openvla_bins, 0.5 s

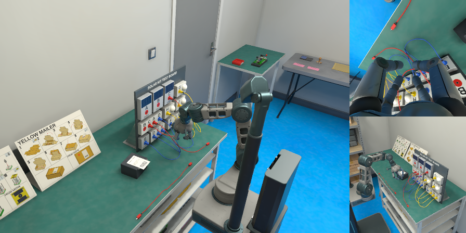R 37 105 1729, -11 54 84, -79 -56 26, 40, tips 0 -28 157, 28 0 158, 0 30 157, -30 0 158. Base. Camera 1214, 4 -84 -53

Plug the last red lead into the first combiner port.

152 165 124 87 173 157 64 128 128 128 128 128 128 128 128 128 128 128 128 128 128 128
